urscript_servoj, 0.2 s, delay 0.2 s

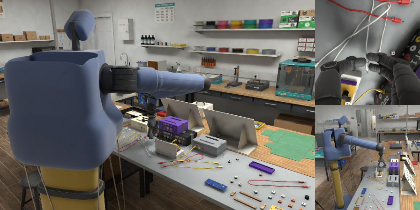R joints 78 44 -103 109 -71 -19 164, 681 -238 62, 8 -1 -100, 98 -19 8, 2, tips 0 -14 158, 15 6 160, -15 14 160. Torso joints 905. Base. Camera -1070 -643 890, 93 19 -30, 20 -98 -1
servoj([1.3692, 0.7755, -1.8009, 1.8943, -1.2380, -0.3330, 2.8557])
rq_move(252)
set_thumb([0.000, -0.014, 0.158])
set_index([0.015, 0.006, 0.160])
set_middle([-0.015, 0.014, 0.160])
set_torso([0.905])
set_base([0.000, 0.000, 0.0000])

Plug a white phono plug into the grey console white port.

servoj([1.4294, 0.9708, -1.7992, 2.0380, -1.2421, -0.3402, 2.5101])
rq_move(255)
set_thumb([0.000, -0.012, 0.157])
set_index([0.015, 0.005, 0.160])
set_middle([-0.015, 0.012, 0.159])
set_base([0.000, 0.000, 0.0008])
